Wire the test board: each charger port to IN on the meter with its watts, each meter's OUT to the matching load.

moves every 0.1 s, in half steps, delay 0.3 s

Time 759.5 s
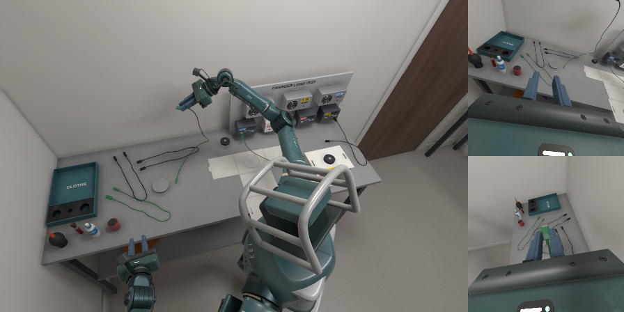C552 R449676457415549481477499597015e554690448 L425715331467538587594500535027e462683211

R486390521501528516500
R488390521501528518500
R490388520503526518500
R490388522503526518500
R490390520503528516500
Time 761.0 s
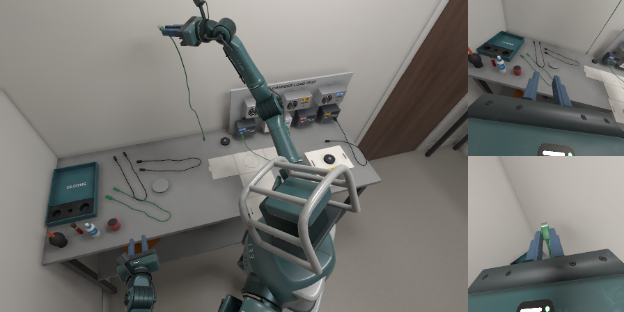C552 R443610470407517531532500595015e535660434 L425715331467538587594500535027e462683211

hold
hold
hold
hold
hold
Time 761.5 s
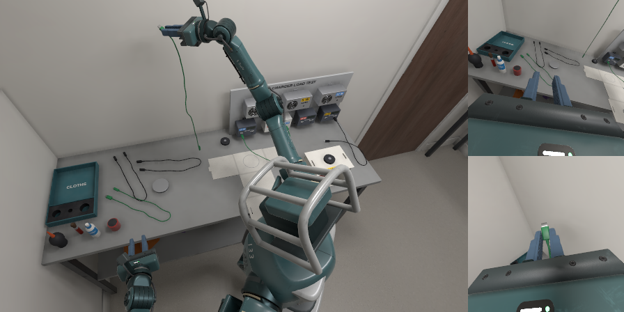C552 R443610470407517531532500595015e535660434 L425715331467538587594500535027e462683211

hold
hold
hold
hold
hold
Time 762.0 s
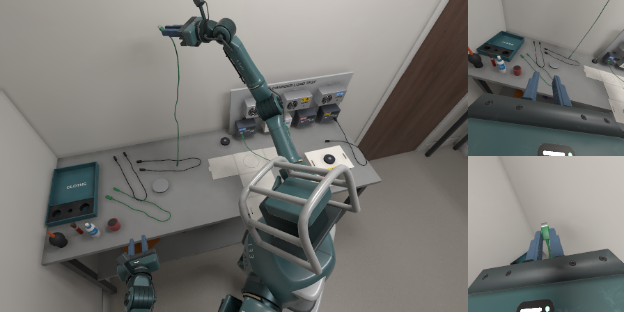C552 R443610470407517531532500595015e535660434 L425715331467538587594500535027e462683211

hold
hold
hold
hold
hold
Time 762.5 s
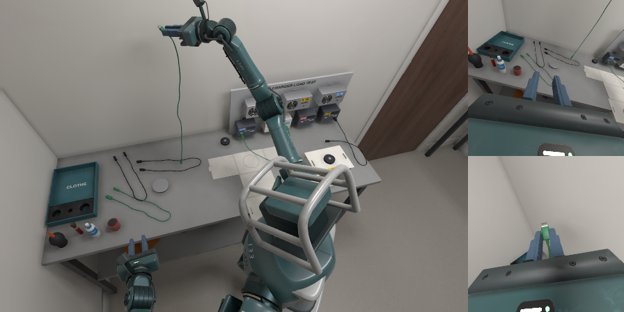C552 R443610470407517531532500595015e535660434 L425715331467538587594500535027e462683211

hold
hold
hold
hold
hold
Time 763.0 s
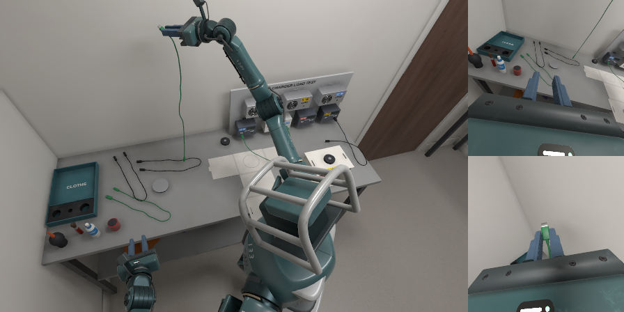C552 R443610470407517531532500595015e535660434 L425715331467538587594500535027e462683211

hold
hold
hold
hold
hold
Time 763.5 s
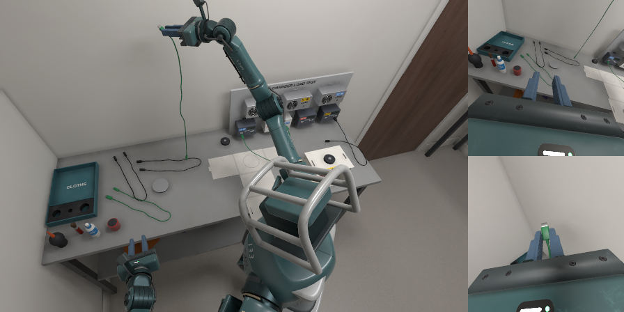C552 R443610470407517531532500595015e535660434 L425715331467538587594500535027e462683211

hold
hold
hold
hold
R500502488
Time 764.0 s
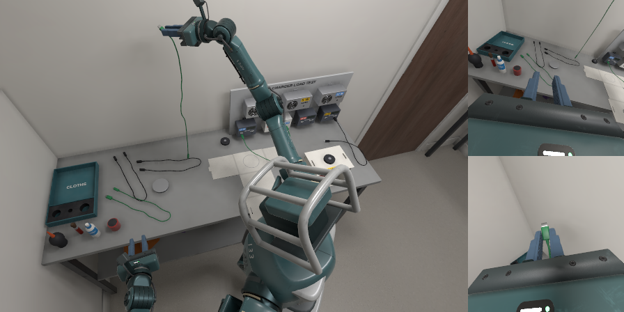C552 R443610470407517531532500595015e535660434 L425715331467538587594500535027e462683211

R502504475
R502508455500500498500e518506509
R502512436500498498500
R503514420500498498500
R502516414500496498500
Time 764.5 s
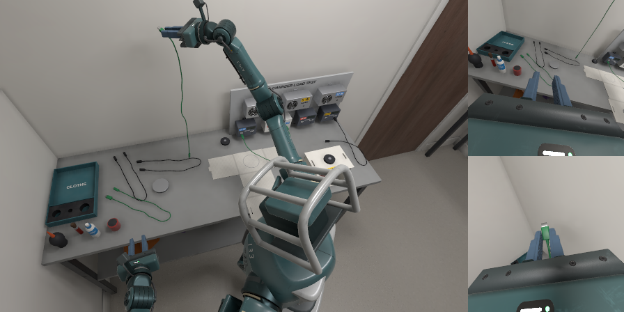C552 R443610466407517531532500595015e537661436 L425715331467538587594500535027e462683211

R502516412
R502516412499498496500
R505520416499498494500
R506528424497498494500
R512548447497500493500
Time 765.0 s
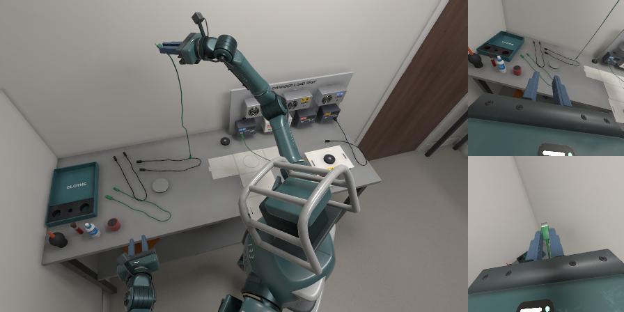C552 R444614445406519530530500595015e540663438 L425715331467538587594500535027e462683211

R518568468495500487500
R527586491495502483500
R532598506492504481500
R541598521492506481500e549534523
R547590534492506481500
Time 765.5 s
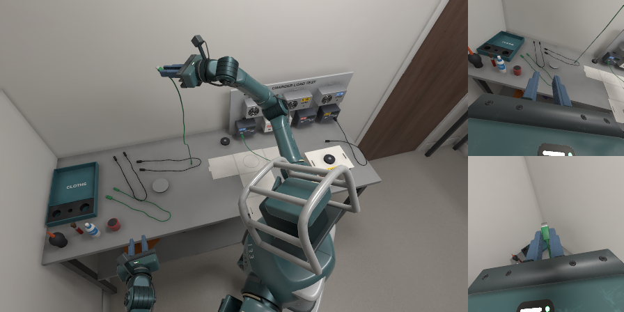C552 R447627430408527529530500595015e544667440 L425715331467538587594500535027e462683211

R557580544492506481500
R560576550493506483500
R563572553493508483500
R566572557495510483500
R565572555493508483500
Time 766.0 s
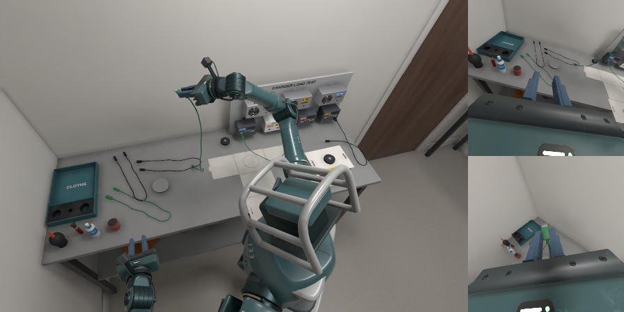C552 R460651438416544531535501594015e558677446 L425715331467538587594500535027e462683211

R567572553493508485500
R568572550493512485500
R568572548494514487500
R570574546494514487500
R571574544492516487500
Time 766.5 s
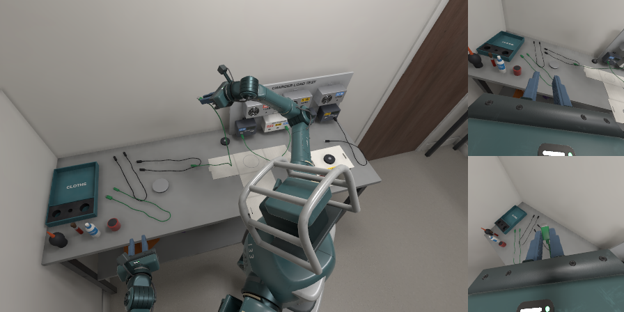C552 R477670452425557535543500590015e576687447 L425715331467538587594500535027e462683211

R573574541492518489500
R572574539492518489500
R572576539492516487500
R572576539492516487500e558520471
R572574539494518489500e553522468 Le500504500
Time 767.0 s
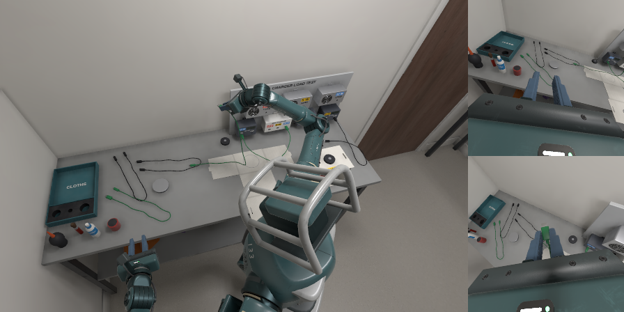C552 R496690464438567541556501583015e595693441 L425715331467538587594500535027e462683211

R572574537494518491500e551518466
R572574535495518493500e552512462
R576576535495520495500e551510458
R576574535497522496500e551510456
R575576533500522498500e547508455
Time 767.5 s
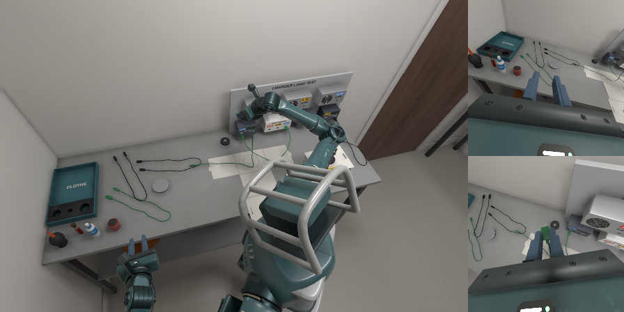C552 R515710475451575545568500573015e610698432 L425715331467538587594500535027e462684211

R575576531500522500500e541510456
R575574531500522500500
R575574533500522500500
R575574531500522500500
R573576531500524500500e518508474
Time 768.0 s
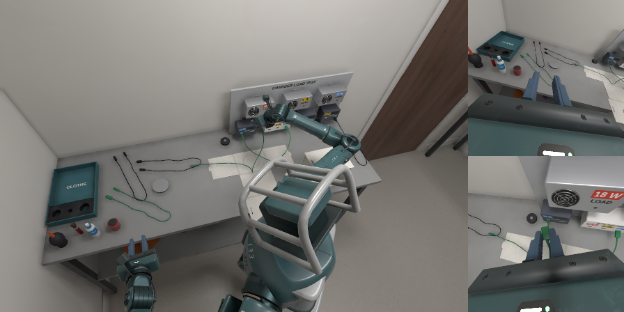C552 R534730484462577552581501559015e622700421 L425715331467538587594500535027e462683211

R569578530502524498500e514512479
R560578529502524498500e504514491
R550574529500524500500
R533564526500518500500
R519550523500512500500
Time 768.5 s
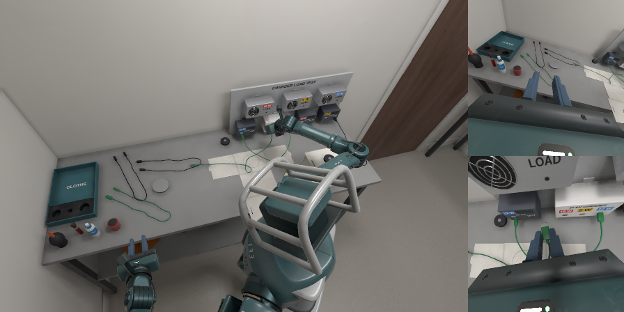C552 R553751492474577559592500540015e626702414 L425715331467538587594500535027e462683211

R507530517
R500514510
R499506504
hold
hold
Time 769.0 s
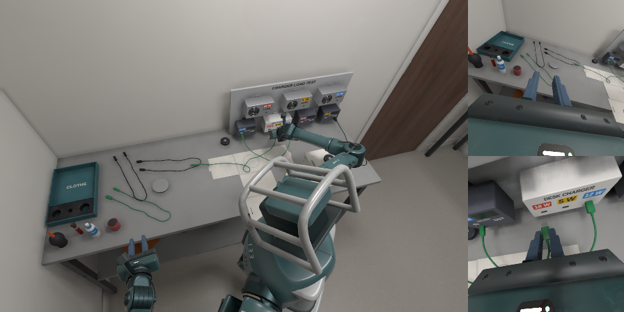C552 R559764499481577561596500529015e624704417 L425715331467538587594500535027e462683211

hold
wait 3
R499504506
R496508513
R495510519
R496510521
